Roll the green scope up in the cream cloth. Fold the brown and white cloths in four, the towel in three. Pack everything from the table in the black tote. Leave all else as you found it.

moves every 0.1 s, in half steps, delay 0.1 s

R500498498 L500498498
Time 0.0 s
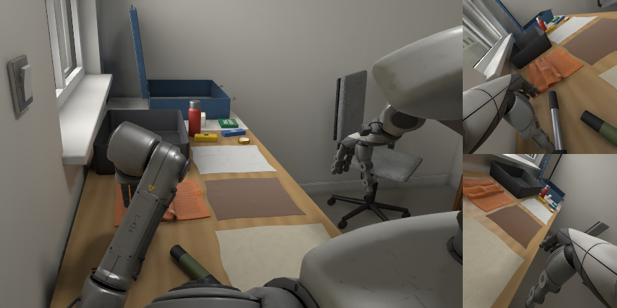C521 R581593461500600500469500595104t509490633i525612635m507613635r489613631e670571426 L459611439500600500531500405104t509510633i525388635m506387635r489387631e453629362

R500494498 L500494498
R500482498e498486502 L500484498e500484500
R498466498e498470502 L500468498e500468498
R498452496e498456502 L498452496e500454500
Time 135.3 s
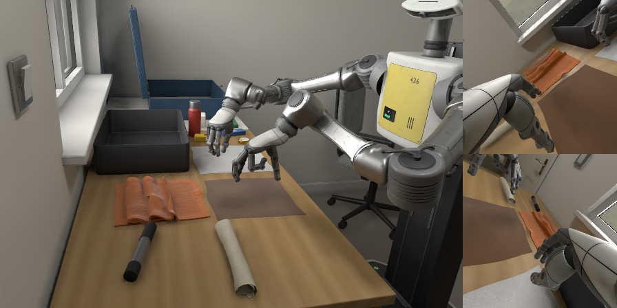C521 R499617563496600495442494419029t515528634i526573635m507573635r489543571e563583659 L528610498500600499599500515099t509506634i525392636m506391635r489457571e602577429

R522500482504518498500t500499500i500501500m500501500 L509516495t501495500m500505500
R524498482504520498500t500499500i500501500m500502500 L509516495502498498500t501494500i500506499m500506500
R522498482502520496500t500498500i500501500 L508518497m500505500
R522498482502518496500i500501500 L506518497500498500500t501495500i500506500m500506500
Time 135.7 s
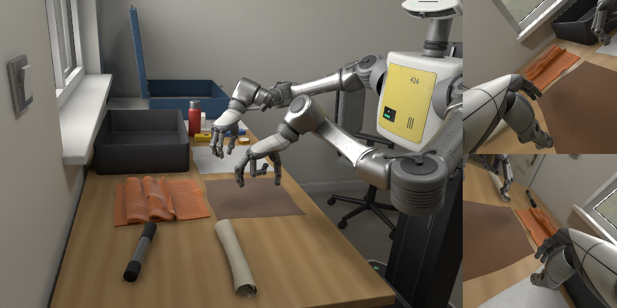C521 R504617560498600498431497428032t515527634i526575635m507575635r489543571e563586656 L529614497500600500599500516083t510499634i525401635m506399635r490457571e604579429

R522498482502518498500i500502500m500501500 L506518497t501495500i500506500m500505500
R522498482502520498500t500499500m500501500 L506518497500498500500t501494500i500506500m500506500
R522500480502520498500t500498500m500502500 L506518497i500506500m501505500
R522500480502518500500i500501500 L504518498t501495500i500506500m501506500
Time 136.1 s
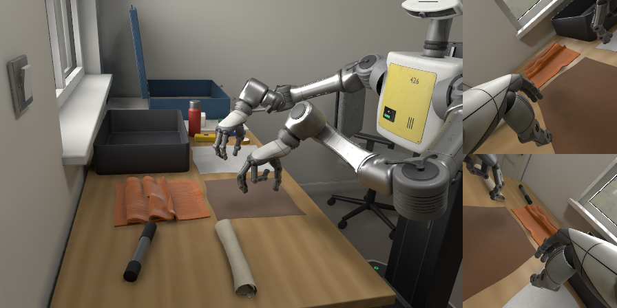C521 R508617556500600499421499438035t514525634i526577635m507576635r489543571e562589652 L530618497501600500598499518069t512493634i525409635m506406635r490457571e606582428

R522500480502518500500i500501500 L504518498t501495500i500505500m500505500
R522502482502520500500t500499500i500501500m500501500 L504518500t501495500i500505500m500505500
R522506482500520500500t500499500i500501500 L504518500t501496500m500505500
R522508480500518500500t500499500i500501500m500501500 L502518500t501496500m500505500
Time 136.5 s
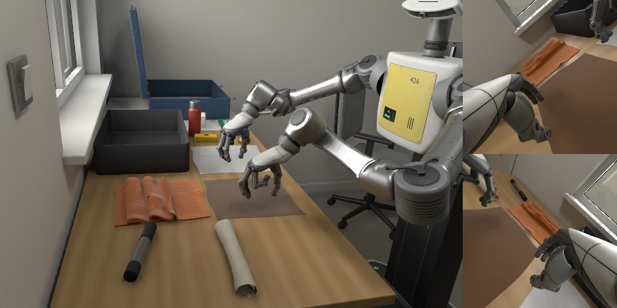C521 R512618552500600500414500450038t514524634i526578635m507578635r489543571e561592646 L531622496501600500598499518056t512487634i525416635m507412635r490457571e607584429

R522510480500518498500t500499500i500501500m500501500 L502520500t501496500
R520512480502520498500t500499500i500501500m500501500 L502520500t500499500m500501500
R520516480502520500500t500498500i500502500m500501500 L502518498t500491499i500505500m500504499r500500498e502504502
R520520480500518500500 L502518498t500499500i500501500m500501500r499500500
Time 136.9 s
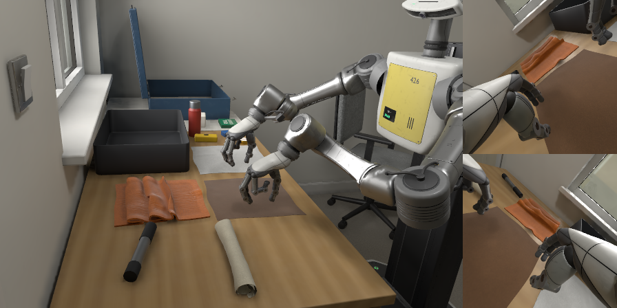C521 R516620548501600500407501462040t514523634i526579635m507579636r489543571e561597640 L531627496501600500598499518049t513482634i525417635m507417635r490457571e608587429

R518532486500514500500t500498500m500502500 L502518500t500499500i500501500m500501500
R513540491500510500500i500501500 L502518502i500498501m500499501r500500501
R507540495 L502516502i500499500
R502536498500502500500 L502514500
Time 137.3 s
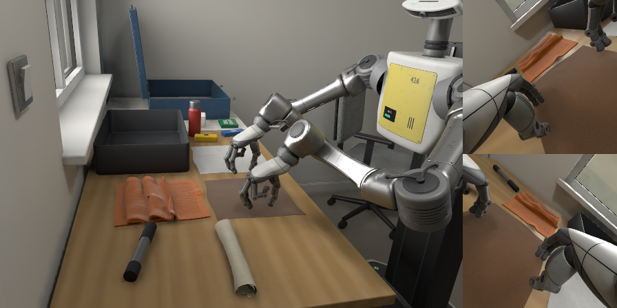C521 R519626545501600500404501472044t514521634i526581635m507581636r489543571e562602635 L531631496501600500598499518045t514480634i525419636m507419635r489457571e609588429

R502528500 L502510500
R502520500e502504502 L502506500
R502510500
hold
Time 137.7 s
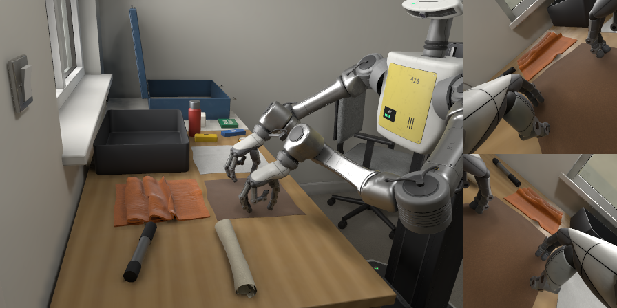C521 R520633544501600500404501473045t514521634i526581635m507582636r489543571e564605635 L531633496501600500598499518045t514480634i525418635m507418636r489456571e610590430

hold
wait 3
R502500502
hold
R502498502
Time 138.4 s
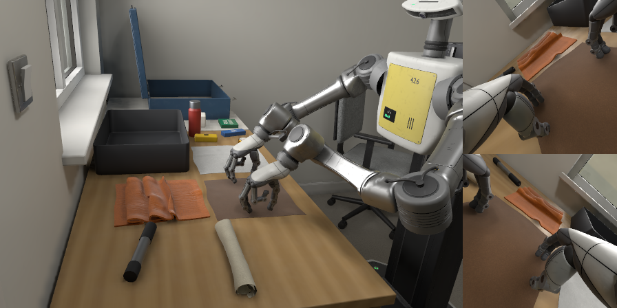C521 R520633544501600500404501473045t514521634i526581635m507582636r489543571e564605636 L531633496501600500598499518045t514480634i525418635m507418636r489456571e610590430

hold
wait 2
R502500500 L500500500
R502502500 L500502500
R502506500 L502504500
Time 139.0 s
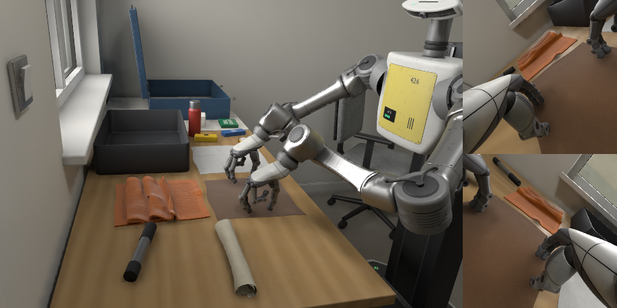C521 R520634545501600500404501473045t514521634i526581635m507582636r489543571e564605636 L530634496501600500598499518045t514480634i525418635m507418636r489456571e610590430

R502506500 L502504500
R502508500 L502506500
Lm500501500
R502506500
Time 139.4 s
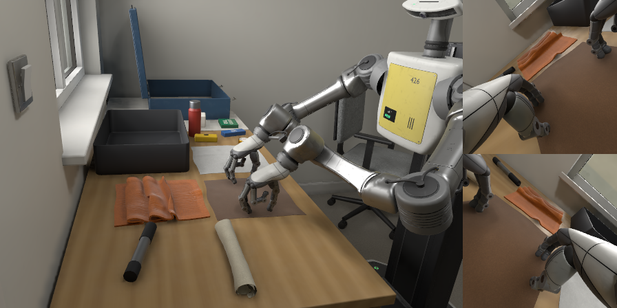C521 R519634545500600500404500473045t514520634i526581635m507581635r489543571e565605636 L530634496500600500598500518045t514480634i525419635m507418635r489456571e610590430

hold
Li501500500
hold
Rm499500501
R502504502 Li500500501
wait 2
R502506500t500503500i500499500m500499500 L504504500i500501500
Rt501508499i500497500m500496499r500500498 Lt500495500i500503500m500503500r500500499
Rt501514498i499494500m500494499r500500497 Lt500500501i500501500m500501500r500500501
Rt501514497i499493499m500494498r500500497 Lt500498500i500503500m500502500r500500501
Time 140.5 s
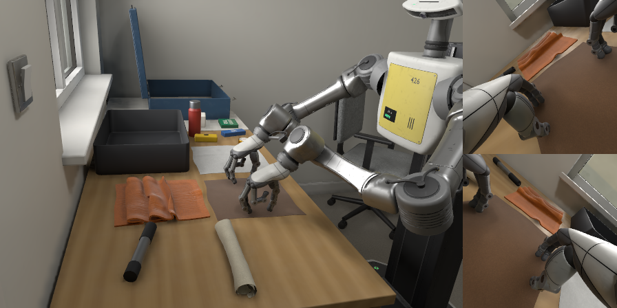C521 R519634545500600500404500473042t514522634i526580635m506580635r489543571e565605636 L530634496500600500598500518043t514479634i526419636m507420635r489456571e610590430

Rt500511498i499492499m500494499r500500497 Lt500493499i500506499m500504499r500500498
Rt498491502i500501501m500503502r500500503 Lt500498500i500502500m500501500r500500499
R502498500500500500500i501504501 L502498500500500500500t500494499i499504499m500503499r500500499
Ri501505501 Lt500491498i499506499m500505499r500500497
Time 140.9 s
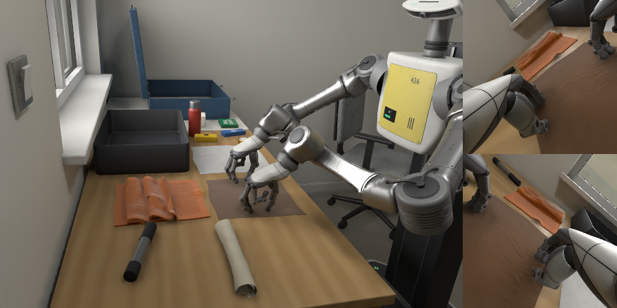C521 R519634544500600500404500473024t516534633i525574635m506574634r489543568e565605636 L530634496500600500598500518035t515474634i526423635m507423635r489456570e610590430

R500500500t499495500m500503500 Lt501489498i499506499m499506499
Lt500492498i500504499r500500497
Rt499497500m501503500 Lt500495499i500504499m500504499r500500497
Lt498510502i501496501m501497501r500500499
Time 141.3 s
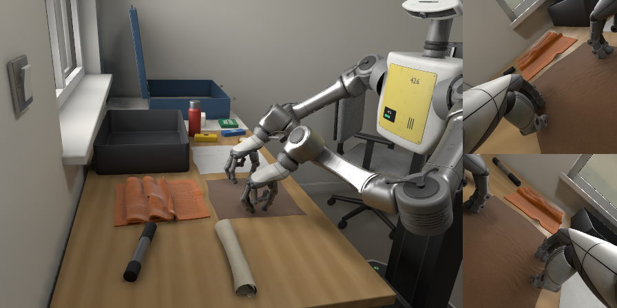C521 R519634544500600500404500473038t514524634i526578635m506578635r489543572e565605636 L530634496500600500598500518019t516464632i525429634m506428634r489456567e610590430

Rt500500501m500500501 Lt497514503i501492502m500492502r500500505
Rt500501500m500499500 Lt498512502
hold
Ri500499500 Lm500499500
